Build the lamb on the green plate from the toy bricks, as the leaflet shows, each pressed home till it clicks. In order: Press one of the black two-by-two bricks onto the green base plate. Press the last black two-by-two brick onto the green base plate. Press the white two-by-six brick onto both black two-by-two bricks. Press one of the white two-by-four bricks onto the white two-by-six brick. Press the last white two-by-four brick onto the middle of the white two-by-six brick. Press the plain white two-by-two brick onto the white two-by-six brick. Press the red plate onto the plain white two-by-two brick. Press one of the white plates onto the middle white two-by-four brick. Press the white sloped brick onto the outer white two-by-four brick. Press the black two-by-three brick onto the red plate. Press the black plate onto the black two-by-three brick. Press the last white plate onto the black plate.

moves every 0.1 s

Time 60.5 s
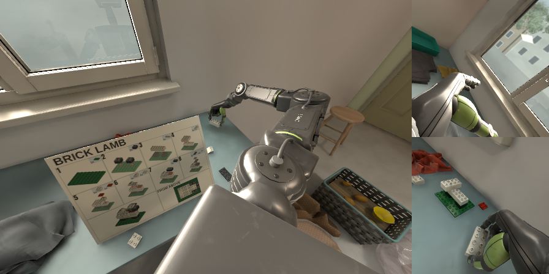C544 R511618404484596478421501561038t515510624i514582625m506544566r490540559l479540554e574556338 L368548247486512598599502514096t515512623i521394624m504394625r487393622l472396602e413610168 E441544

R452491495501513500500
R452491494500513500500m500501498r500501499l500501498
R452491493500513500500
R452491492500514500500
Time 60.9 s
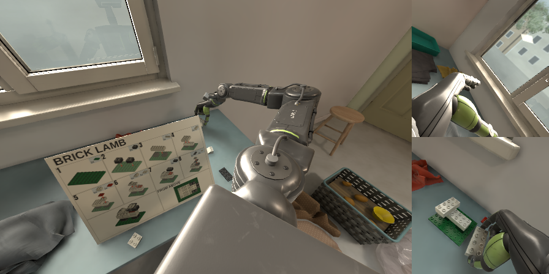C544 R492615402481596481432501573038t515510624i514582625m506544564r490541557l478541552e569554342 L368548247486511598599502514096t515512623i521394624m504394625r487393622l472396602e413610168 E441544

R455492492500515500500r499501499l500501500
R460493493500515501500
R471499494500512501500
R484507497
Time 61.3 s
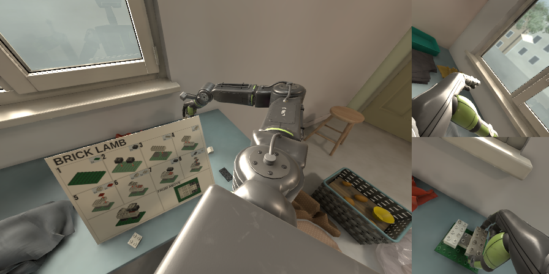C544 R473613399476596486450500587038t515510624i514582625m506545563r490542556l478542551e561554347 L368548247486512598599502514096t515512623i521394624m504394625r487393622l472396602e413610168 E441544

R493510498
hold
hold
R500498499
hold
